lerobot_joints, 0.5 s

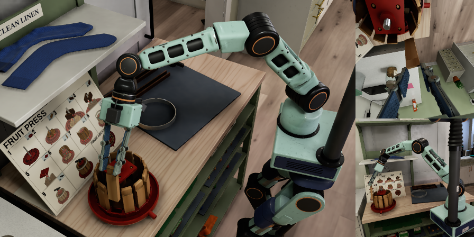R joints -43 35 -18 70 44 61 -70, 534 468 272, 6 56 -82, -99 11 1, 31. Torso joints 386. Base. Camera 155 1094 1108, 21 -70 -68, -96 -28 0
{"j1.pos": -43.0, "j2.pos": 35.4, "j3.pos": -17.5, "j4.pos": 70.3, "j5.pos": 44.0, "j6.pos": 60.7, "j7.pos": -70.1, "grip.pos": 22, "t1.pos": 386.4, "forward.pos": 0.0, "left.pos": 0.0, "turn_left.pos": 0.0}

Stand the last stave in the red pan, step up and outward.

{"j1.pos": -40.7, "j2.pos": 46.7, "j3.pos": -16.1, "j4.pos": 60.8, "j5.pos": 41.0, "j6.pos": 66.3, "j7.pos": -79.6, "grip.pos": 0, "t1.pos": 386.6, "forward.pos": -0.1, "left.pos": 0.2, "turn_left.pos": 0.0}
